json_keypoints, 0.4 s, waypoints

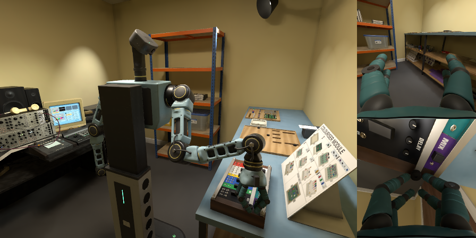R -165 -596 929, -25 -7 -97, 31 -95 -1, 22, tips 18 -19 131, 19 19 131, -19 10 128, -19 -12 129. L 205 260 733, 83 -54 10, -55 -84 4, 112, tips 19 66 131, 19 -66 131, -19 -66 131, -19 66 131. Base. Camera -730 -601 1401, 86 42 -28, 44 -90 -2
{"right": {"points": [-134.4, -587.6, 1045.1, -171.0, -576.2, 929.4, -158.0, -616.5, 929.1], "thumb": [18.4, -19.4, 130.9], "index": [18.6, 19.2, 131.2], "middle": [-18.6, 10.5, 128.4], "ring": [-18.6, -11.5, 128.5]}, "left": {"points": [104.7, 325.4, 720.9, 168.6, 205.2, 735.1, 240.8, 315.1, 730.2], "thumb": [18.6, 66.1, 131.1], "index": [18.6, -66.0, 131.1], "middle": [-18.6, -66.0, 131.1], "ring": [-18.6, 66.1, 131.0]}, "base": [0.0, 0.0, 0.000]}

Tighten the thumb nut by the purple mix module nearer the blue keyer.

{"right": {"points": [-135.3, -585.0, 1045.4, -173.3, -578.7, 929.8, -154.9, -616.9, 929.4], "thumb": [18.4, -19.5, 130.8], "index": [18.6, 19.5, 131.1], "middle": [-18.6, 18.6, 131.1], "ring": [-18.6, -19.1, 131.2]}, "left": {"points": [104.5, 325.9, 720.8, 168.4, 205.7, 734.9, 240.7, 315.7, 730.0]}, "base": [0.1, 0.0, 0.000]}
